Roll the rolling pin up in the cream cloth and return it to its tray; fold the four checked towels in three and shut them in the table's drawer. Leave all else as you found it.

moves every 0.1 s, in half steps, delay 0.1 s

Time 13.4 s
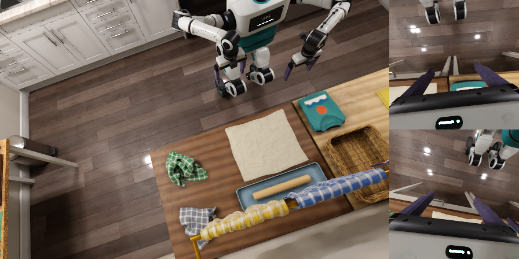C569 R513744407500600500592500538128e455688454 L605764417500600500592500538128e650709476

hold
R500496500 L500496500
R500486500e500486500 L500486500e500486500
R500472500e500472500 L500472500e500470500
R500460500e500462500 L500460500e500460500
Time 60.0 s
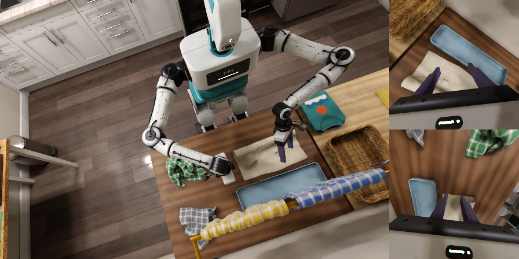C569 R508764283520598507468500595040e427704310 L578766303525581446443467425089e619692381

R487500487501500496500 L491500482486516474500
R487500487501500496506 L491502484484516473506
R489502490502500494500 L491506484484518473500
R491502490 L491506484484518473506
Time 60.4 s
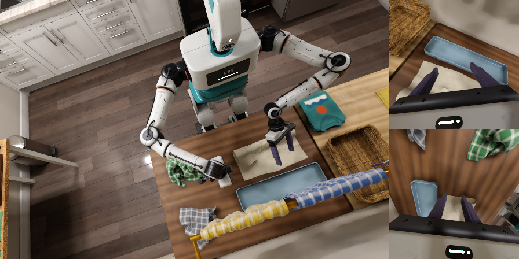C569 R506764280524597508468500595046e424705311 L576766299533568434428472436102e615694376

R491502489501500496500 L491506484483516475500
R493502489502500494500 L491506484483516475507
R493504489502500494500 L489508483484516473500
R495504490501500496503 L489510483484518473506
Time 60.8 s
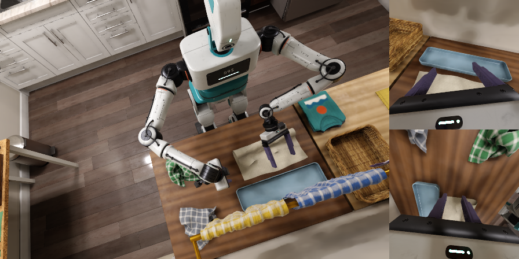C569 R504764278527596509468500595046e422706312 L574767295535552422416481449115e611697372

R497504490501500496500 L488512485486518474500
R499504491502500494504 L488514485484516473507
R499506491502502494500e497506501 L488516485484516473500e487544489
R501506492501502496500e497500501 L487516487485516476500e498548499
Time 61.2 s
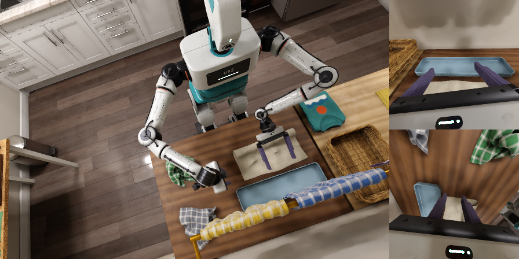C569 R503765276531595511468500595050e421707312 L571770292533535412408494462128e607704368

R501502496501500498500 L496510494490510486500e499530502
R501500498 Le501512503
L498498499
hold
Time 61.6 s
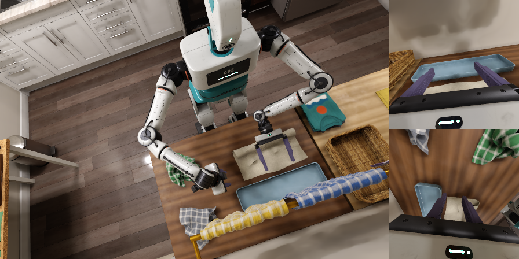C569 R503766275532594511468500595050e422707312 L570772291531527409405500468128e607708368

hold
hold
B499500500
B491500500
B476500500
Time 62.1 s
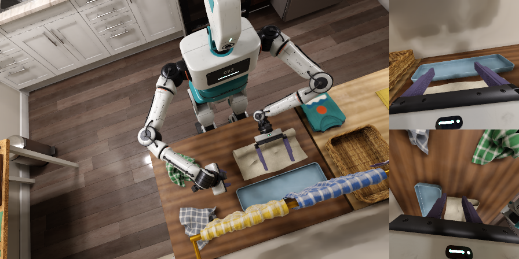C569 R503766275532594511468499595050e421707313 L569772292531528409405500468128e607708369

B461500500
R498496506 B451500501
B448500501
B451500501
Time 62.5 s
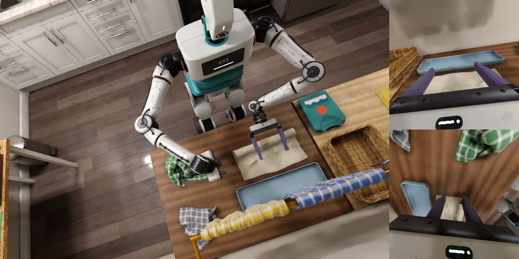C569 R497766294532594511468500595050e415707331 L563772310531527409405500468128e600708388

B461500500
B475500500
hold
hold
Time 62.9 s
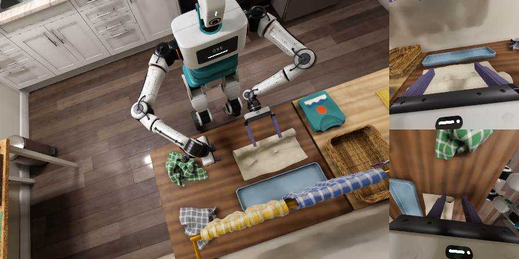C569 R492766306532594511468500595050e410707343 L559772322531527409405500468128e596708399

hold
hold
hold
hold
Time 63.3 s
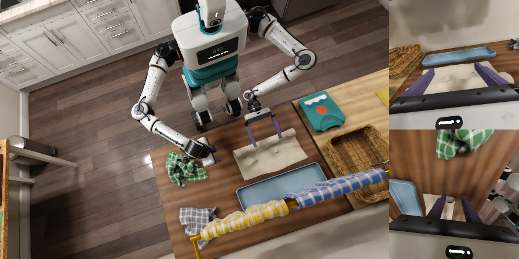C569 R493766305532594511468500595050e411707342 L559772321531527409405500468128e596708399

hold
L500518500498500499500e501526504
L499534502496498499500e497552508
L499536502496498499500e500558513
L500528500496498499500e501550515
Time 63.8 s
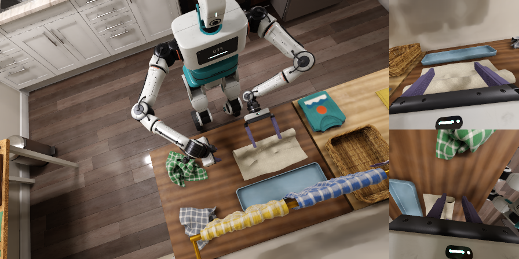C569 R493766305532594511468500595050e411707342 L559777321532526409406500467128e596717400

L502522501e499534510
L500518500498500499500
L498514499
L500512500
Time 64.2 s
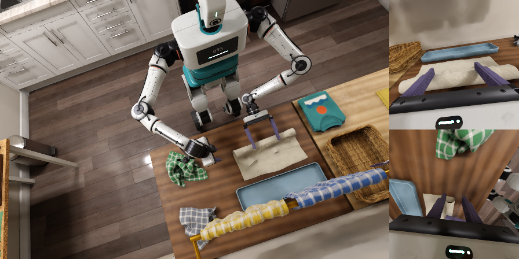C569 R493766305532594511468500595050e411707342 L559781321533524409406500466128e595722402

hold
hold
hold
L502508494
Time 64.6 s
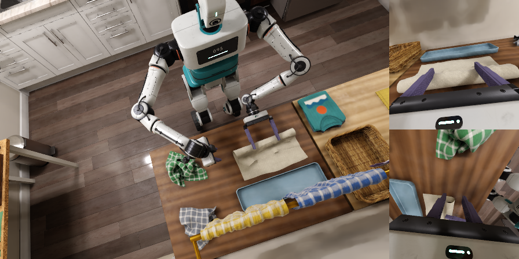C569 R493766305532594511468500595050e411707342 L559782321533523408406500466128e595722402

L505508485
L508510475
L510512470
L513512468
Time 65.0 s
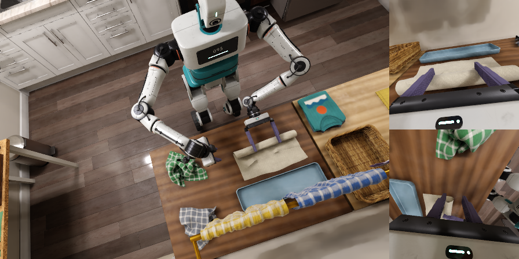C569 R493766305532594511468500595050e411707342 L561782316533523408406500466128e595722401

L513512468
L511512468
L512512466
L512512466
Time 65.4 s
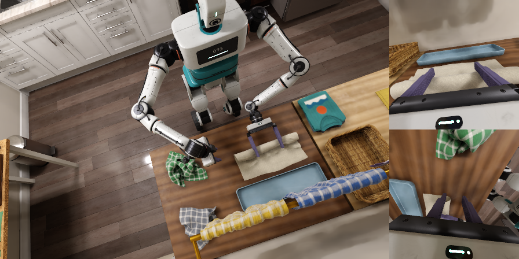C569 R493766305532594511468500595050e411707342 L564783309533523408406500466128e594722400

L511512468
L513514468e489498490
L514514467
L512514466
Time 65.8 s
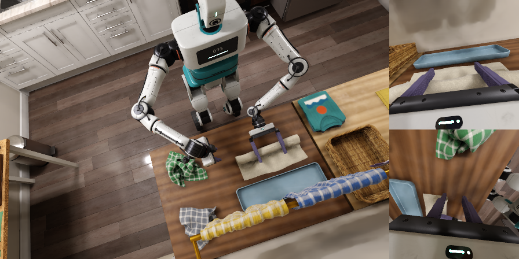C569 R493766305532594511468500595050e411707342 L566784301533523408406500466128e592721398

L511514468
L513514468
L513516468
L511516468
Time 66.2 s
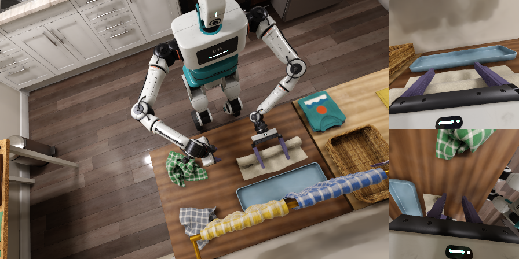C569 R493766305532594511468500595050e411707342 L569785294533524409406500466128e589722397

L510514470
L508514475
L506512481
L505512491
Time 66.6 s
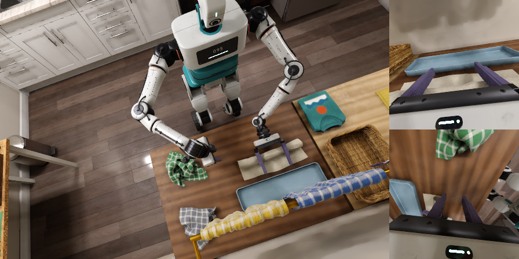C569 R493766305532594511468500595050e411707342 L571785288533524409406500466128e587723395

hold
hold
L499496502
L499484502
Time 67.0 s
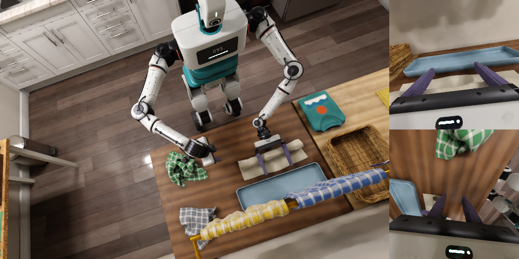C569 R493766305532594511468500595050e411707342 L571785288532525409406500467128e587723395

L500474500
L498472506e507480498
L492474525496500499500e512480502
L483478543492500497500
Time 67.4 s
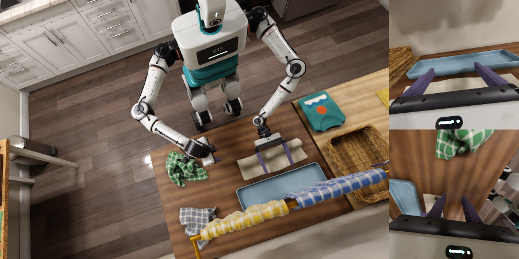C569 R493766305532594511468500595050e411707342 L571780290533523408406500466128e589719396

L479484554491500497500
L479486556491500497500
L486494542
L492502525
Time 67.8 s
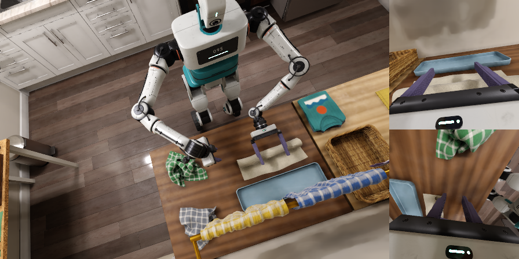C569 R493766305532594511468500595050e411707342 L566777301533518407406500467128e593719398

L495510515
L496514511
L497520508
L499522504
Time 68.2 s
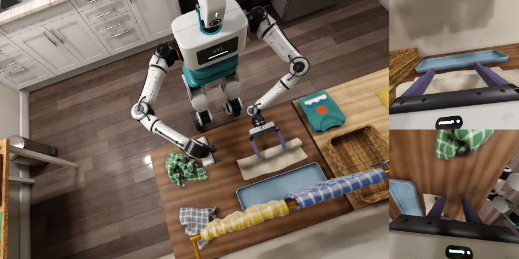C569 R493766305532594511468500595050e411707342 L566780304533518407406500467128e593721399

L499514502
hold
hold
hold
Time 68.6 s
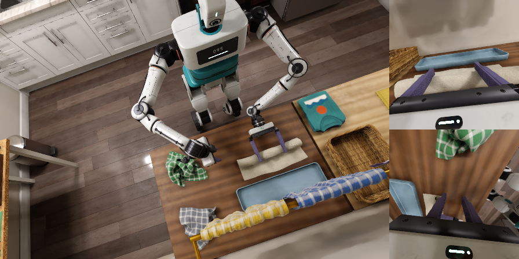C569 R493766305532594511468500595050e411707342 L565781304533517407406500467128e592723399

L500502500
hold
L500504500
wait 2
L503506492
L505508485
L508510475
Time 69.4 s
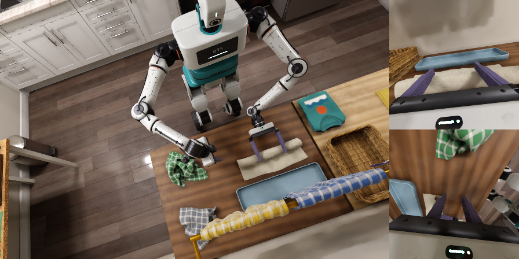C569 R493766305532594511468500595050e411707342 L566782303533517407406500466128e591723399

L510510470
L512512466
L512512464e486500491
L512512464e481502487
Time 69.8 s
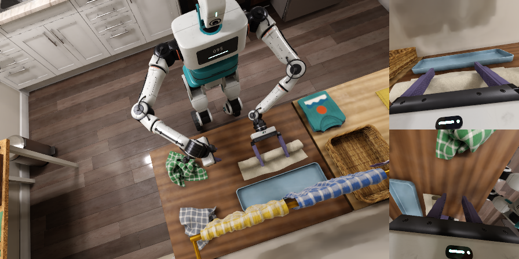C569 R493766305532594511468500595050e411707342 L568782296533517407406500466128e589723397

L512512464
L512512464
L512512466
L512512466
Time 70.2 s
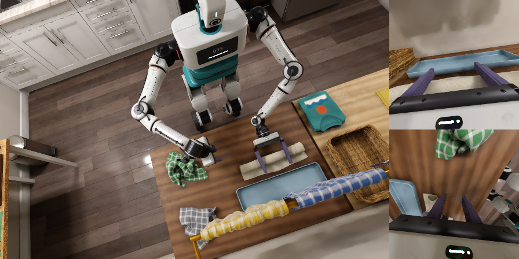C569 R493766305532594511468500595050e411707342 L571783288533517407406500467128e586724395

L512512464
L512512464
L512512466
L512512466
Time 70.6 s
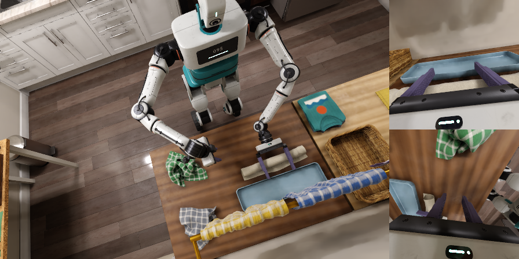C569 R493766305532594511468500595050e411707342 L574783280533517407406500467128e581726393

L512512464
L512512464
L512512466
L510512472
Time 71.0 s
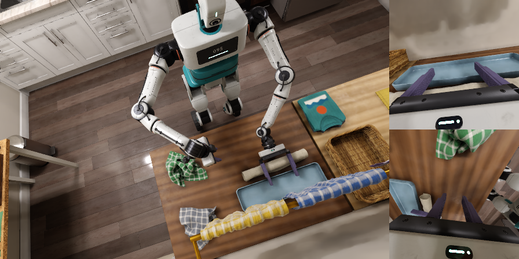C569 R493766305532594511468500595050e411707342 L577784272533518407406500467128e575728391

L507510479
L503510491
hold
hold
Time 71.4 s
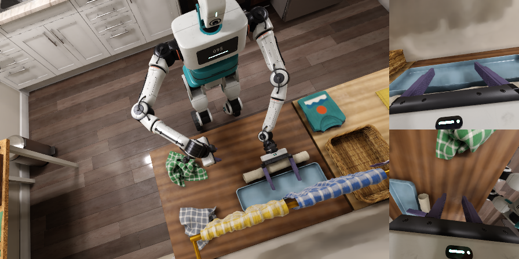C569 R493766305532594511468500595050e411707342 L578785268533518407406500466128e572730390

L497490503
L496470505e522472497
L501458504
L500460506497500501495
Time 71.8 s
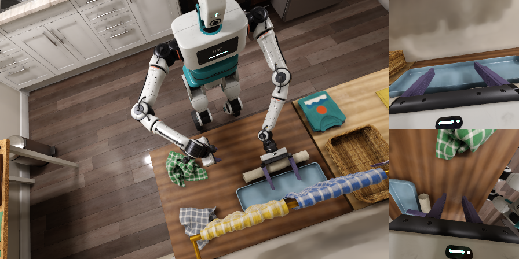C569 R493766305532594511468500595050e411707342 L578781269533518407406500467128e576725390

L499470510504494514500
L497478514509488524493
L495482520511486529493
L490486524512488532493
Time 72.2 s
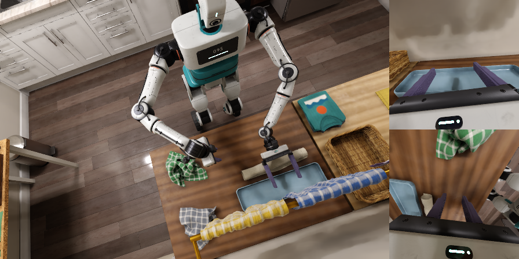C569 R493766305532594511468500595050e411707342 L577775272535526410408490461117e582718391

L490484528512488534494
L487486532512488534493
L486488533512486532495
L486490535512486532494e519468506
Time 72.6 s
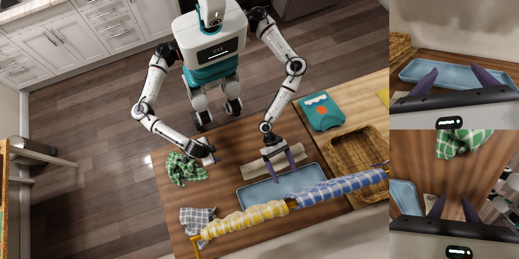C569 R493766305532594511468500595050e411707342 L575772278535542416418472451106e588712393

L486492535512486532500e521472512
L485492533512488532494e520480511
L488494530512488532500
L487496525512488532495
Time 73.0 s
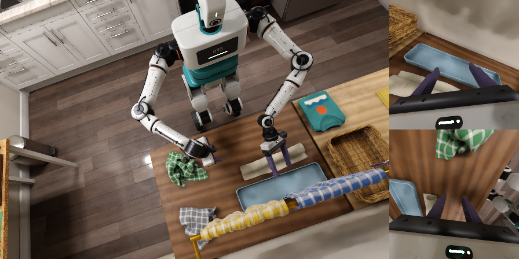C569 R493766305532594511468500595050e411707342 L571770286531558424432458440095e592707396

L488500521514486532500
L490502518512486532496
L495504515512482527500
L497506514511476523496
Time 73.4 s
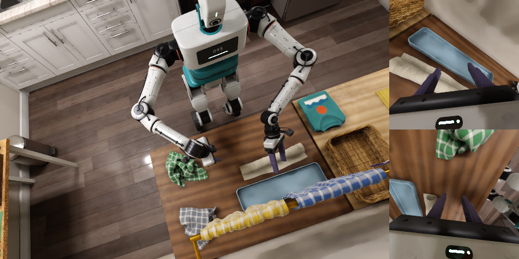C569 R493766305532594511468500595050e411707342 L569770290523571433450450430086e594705397

L496504511512474521500
L497506509512474519496
L497508509511474518500
L497508509510474520497
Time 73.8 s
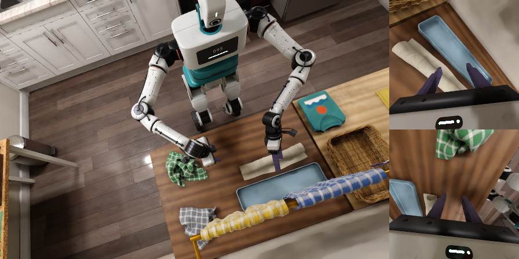C569 R493766305532594511468500595050e411707342 L568771293523580444473450418078e590706394

L497508509510474520500
L497510509510474520496
L497512509512474521500
L497512508512476519496
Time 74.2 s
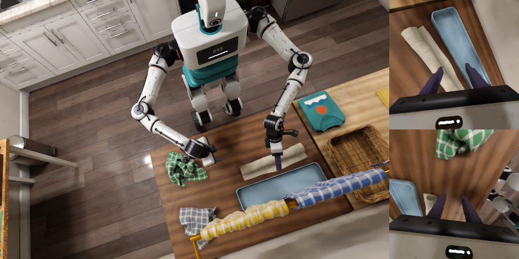C569 R493766305532594511468500595050e411707342 L568773295520587455497454411071e587707392

L496512505511476518500
L496516507510474520496
L497518508510474520500
L496518505511476518500
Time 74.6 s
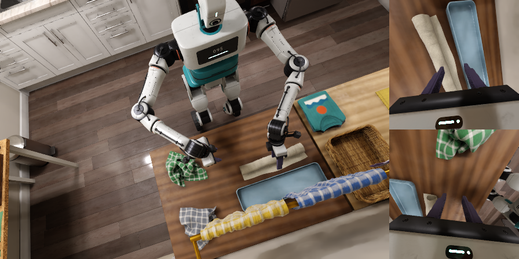C569 R493766305532594511468500595050e411707342 L567776296514593466521464409063e583709390

L499510502507484511500
hold
hold
L500500500
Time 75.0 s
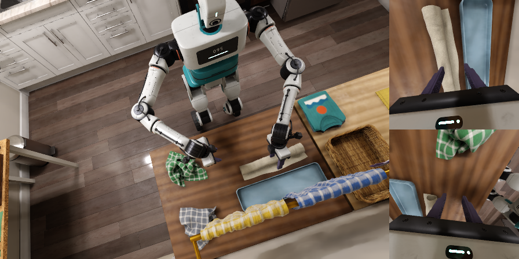C569 R493766305532594511468500595050e411707342 L567778297510595471532469410063e581710389

L499502502
L493508521502500501500e520496511
L489516538504500501500
L490518537504500501500
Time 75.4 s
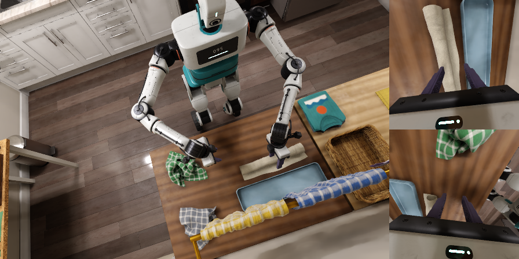C569 R493766305532594511468500595050e411707342 L566779300510595471532470410063e584710391

L491520526504498501500
L495524513503498503500
L500526500
L503528492
